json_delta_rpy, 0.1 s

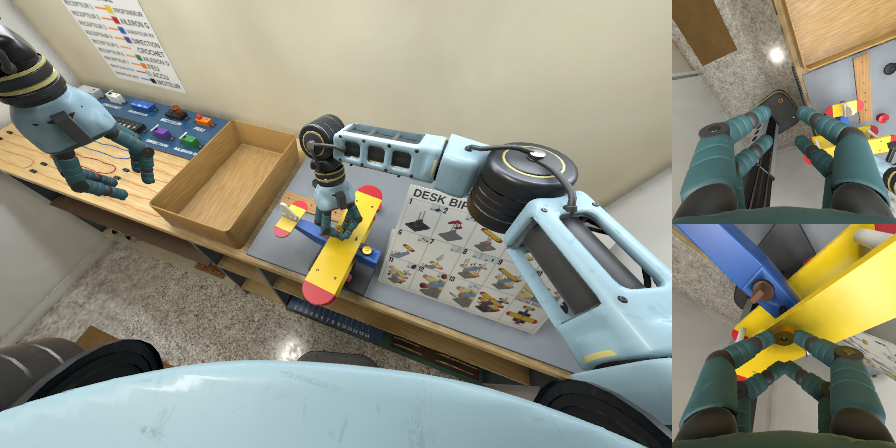R 410 18 211, -34 -19 -92, 47 -88 0, 16, tips 18 -16 130, 19 16 131, -19 6 127, -19 -5 126. L 359 357 416, 0 0 -100, 80 -60 0, 26, tips 19 21 131, 19 -21 131, -19 -21 131, -19 21 131. Base. Head 5 57. Camera 123 8 692, 54 4 -84, 8 -100 0

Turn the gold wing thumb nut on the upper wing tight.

{"right": {"position": {"x": -0.3, "y": 0.6, "z": 0.0}, "rotation": {"roll": -0.1, "pitch": 0.0, "yaw": -5.3}, "grip": 0.01}, "left": {"grip": 0.24}}
